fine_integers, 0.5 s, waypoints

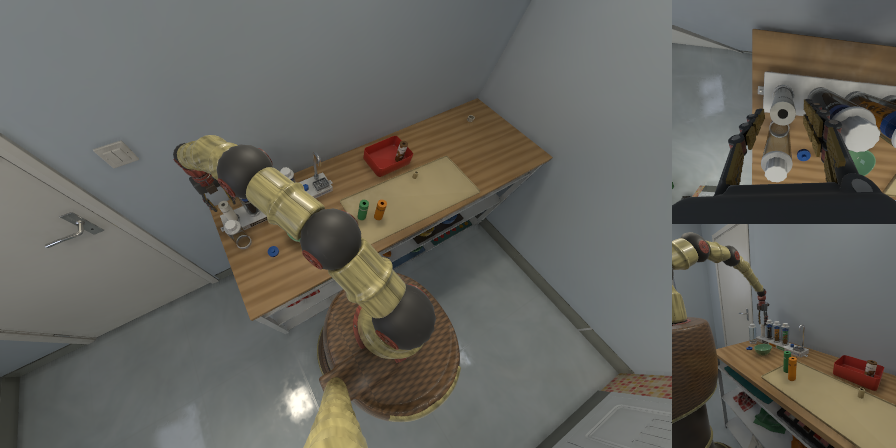R 764 304 177, 1 0 -100, 15 -99 0, 64. Base. Camera 40 166 1054, 41 -23 -88, -48 -88 1
76404,30434,17711,31319,2414,136,6404,0,0,0

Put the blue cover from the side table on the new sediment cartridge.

71066,29956,23477,31310,2261,68,6828,-2,-44,2
